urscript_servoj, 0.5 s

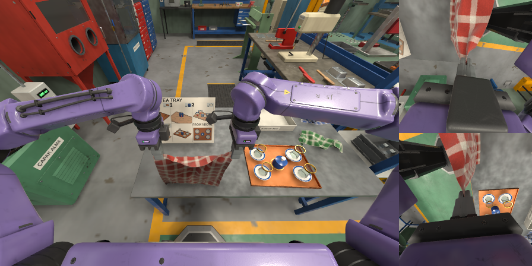R joints 125 44 76 120 90 109 -54, 356 -117 1161, -16 0 -99, 99 0 -16, 2. L joints 116 49 85 122 -19 -118 23, 353 134 1160, -16 -1 -99, -99 0 16, 3. Torso joints 830. Base. Head 0 50. Camera 127 0 1542, 64 0 -77, 0 -100 0
servoj([2.1785, 0.7755, 1.3214, 2.0984, 1.5706, 1.9110, -0.9361]) # right
rq_move(250) # right
servoj([2.0218, 0.8549, 1.4804, 2.1274, -0.3386, -2.0535, 0.4080]) # left
rq_move(248) # left
set_torso([0.830])
set_base([0.000, 0.000, 0.0000])
set_head([0.0025, 0.8721])

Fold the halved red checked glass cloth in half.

servoj([2.2868, 0.7312, 1.4190, 2.0397, 1.7166, 2.1055, -0.9829]) # right
rq_move(255) # right
servoj([2.2411, 0.8889, 1.4657, 2.1024, 0.0601, -2.2438, 0.5105]) # left
set_base([0.000, 0.000, -0.0001])
